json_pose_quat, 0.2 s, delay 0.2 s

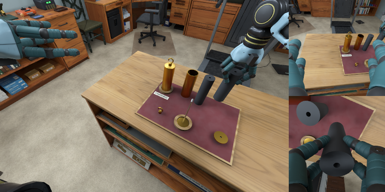R 580 -238 234, 0 -1 -100, -2 -100 1, 18, tips 19 -17 130, 19 17 130, -19 18 130, -19 -19 131. L 404 285 421, 83 -47 -29, -47 -88 7, 112, tips 19 66 131, 19 -66 131, -19 -66 131, -19 66 131. Camera 134 15 562, 65 13 -75, 20 -98 0
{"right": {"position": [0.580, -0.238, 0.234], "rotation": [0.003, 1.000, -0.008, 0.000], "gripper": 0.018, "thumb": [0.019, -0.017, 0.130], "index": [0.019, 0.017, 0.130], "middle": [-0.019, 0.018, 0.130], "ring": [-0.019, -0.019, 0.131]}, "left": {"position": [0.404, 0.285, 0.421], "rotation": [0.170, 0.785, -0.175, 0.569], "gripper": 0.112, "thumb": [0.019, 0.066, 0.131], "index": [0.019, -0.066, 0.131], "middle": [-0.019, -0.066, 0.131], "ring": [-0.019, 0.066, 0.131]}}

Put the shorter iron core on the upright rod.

{"right": {"position": [0.526, -0.159, 0.300], "rotation": [0.000, 0.999, 0.051, -0.002], "gripper": 0.003, "thumb": [0.018, 0.003, 0.121], "index": [0.019, -0.015, 0.112], "middle": [-0.019, -0.015, 0.112], "ring": [-0.019, 0.016, 0.112]}, "left": {"position": [0.403, 0.285, 0.422], "rotation": [0.170, 0.785, -0.174, 0.570]}}
